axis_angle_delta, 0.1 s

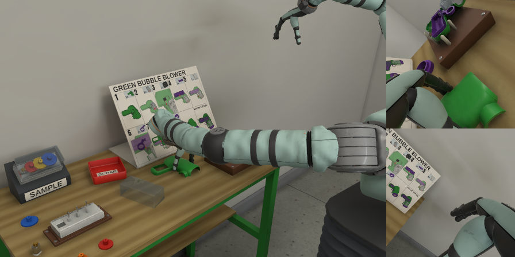R 552 -70 430, 0 0 -100, 100 0 0, 81, tips 13 -10 103, 18 89 104, 3 90 105. L 639 293 15, -1 7 -100, -20 98 7, 75, tips 13 5 105, 18 -81 107, 4 -84 105. Base. Camera -264 932 674, 72 -54 -43, -59 -81 2

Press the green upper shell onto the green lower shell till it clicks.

right position: 0.0 0.0 0.0; thumb: 0.0 0.0 0.0; index: 0.0 0.0 0.0
left position: -0.1 0.0 -0.1; rotation: 0.98 0.15 0.12 0.1; gripper: 6.8; thumb: 0.0 -0.5 0.0; index: 0.0 -0.1 -0.2; middle: 0.0 0.5 0.0
base: 0.0 0.0 0.0
